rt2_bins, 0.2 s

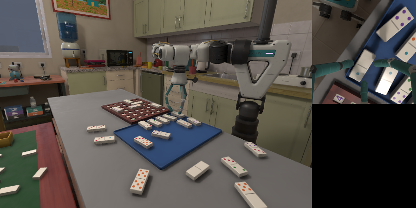R 296 -327 40, -1 0 -100, 98 -22 -1, 47, tips 0 -31 200, 26 15 199, -25 15 199. Base. Camera 1035 11 330, -80 -52 -30, -55 84 2

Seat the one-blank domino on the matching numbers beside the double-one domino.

0 132 127 126 128 128 128 186 128 128 128 128 128 128 128 128 128 128 128 128
